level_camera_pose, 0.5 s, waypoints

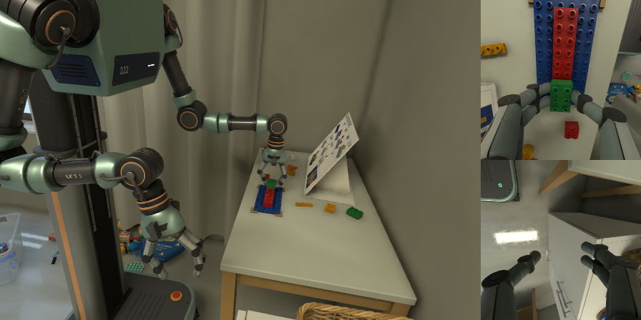R -102 464 463, 32 94 -15, 94 -33 -7, 62, tips 0 -40 146, 12 39 147, -12 39 147. L 153 519 993, 0 100 0, -98 0 18, 25, tips 0 22 145, 12 -21 146, -12 -21 146. Base. Camera 569, 2 40 92, 100 -6 0
R474616366532594485594467493062t500500500i500500500m500500500 L538630498500600500402500518025t500500500i500500500m500500500 B500500500

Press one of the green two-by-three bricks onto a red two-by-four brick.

R474616366532593485594467493062 L538630498500600500402500518011t500475489i500519493m500519493
